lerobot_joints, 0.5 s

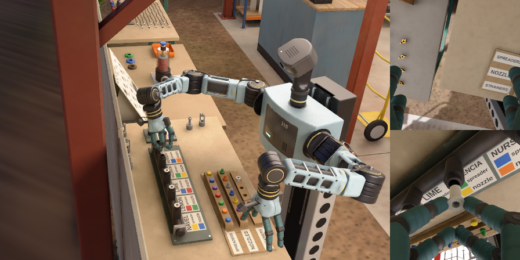R joints 90 49 -78 84 -71 103 0, 487 -217 1028, -22 26 -94, -77 -64 0, 13, tips 19 -14 130, 19 16 130, -19 6 127, -19 -6 127. L joints 134 65 -116 87 -73 106 -70, 462 401 1126, 0 0 -100, 0 -100 0, 112, tips 19 66 131, 19 -66 131, -19 -66 131, -19 66 131. Torso joints 680. Base. Camera 1113 1166 2076, -40 -74 -54, -89 45 5
{"right_j1.pos": 90.0, "right_j2.pos": 48.6, "right_j3.pos": -78.1, "right_j4.pos": 83.6, "right_j5.pos": -70.8, "right_j6.pos": 102.7, "right_j7.pos": -0.5, "right_grip.pos": 12, "right_thumb_x.pos": 18.6, "right_thumb_y.pos": -13.5, "right_thumb_z.pos": 130.1, "right_index_x.pos": 18.6, "right_index_y.pos": 15.6, "right_index_z.pos": 130.2, "right_middle_x.pos": -18.6, "right_middle_y.pos": 5.8, "right_middle_z.pos": 127.2, "right_ring_x.pos": -18.6, "right_ring_y.pos": -5.9, "right_ring_z.pos": 127.1, "left_j1.pos": 134.2, "left_j2.pos": 65.2, "left_j3.pos": -115.6, "left_j4.pos": 86.9, "left_j5.pos": -73.2, "left_j6.pos": 106.1, "left_j7.pos": -69.9, "left_grip.pos": 100, "left_thumb_x.pos": 18.6, "left_thumb_y.pos": 66.1, "left_thumb_z.pos": 131.0, "left_index_x.pos": 18.6, "left_index_y.pos": -66.1, "left_index_z.pos": 131.0, "left_middle_x.pos": -18.6, "left_middle_y.pos": -66.1, "left_middle_z.pos": 131.0, "left_ring_x.pos": -18.6, "left_ring_y.pos": 66.1, "left_ring_z.pos": 131.0, "t1.pos": 680.1, "forward.pos": 0.0, "left.pos": 0.0, "turn_left.pos": 0.0}

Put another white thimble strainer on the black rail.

{"right_j1.pos": 89.1, "right_j2.pos": 48.4, "right_j3.pos": -78.4, "right_j4.pos": 83.9, "right_j5.pos": -71.4, "right_j6.pos": 101.6, "right_j7.pos": -0.5, "right_grip.pos": 0, "right_thumb_x.pos": 18.6, "right_thumb_y.pos": -1.9, "right_thumb_z.pos": 125.3, "right_index_x.pos": 18.6, "right_index_y.pos": -3.3, "right_index_z.pos": 122.2, "right_middle_x.pos": -18.6, "right_middle_y.pos": -2.6, "right_middle_z.pos": 122.5, "right_ring_x.pos": -18.6, "right_ring_y.pos": 2.5, "right_ring_z.pos": 122.4, "left_j1.pos": 134.2, "left_j2.pos": 65.2, "left_j3.pos": -115.6, "left_j4.pos": 86.9, "left_j5.pos": -73.2, "left_j6.pos": 106.1, "left_j7.pos": -69.9, "left_grip.pos": 100, "left_thumb_x.pos": 18.6, "left_thumb_y.pos": 66.1, "left_thumb_z.pos": 131.0, "left_index_x.pos": 18.6, "left_index_y.pos": -66.1, "left_index_z.pos": 131.0, "left_middle_x.pos": -18.6, "left_middle_y.pos": -66.1, "left_middle_z.pos": 131.0, "left_ring_x.pos": -18.6, "left_ring_y.pos": 66.1, "left_ring_z.pos": 131.0, "t1.pos": 680.1, "forward.pos": -0.2, "left.pos": 0.0, "turn_left.pos": 0.0}
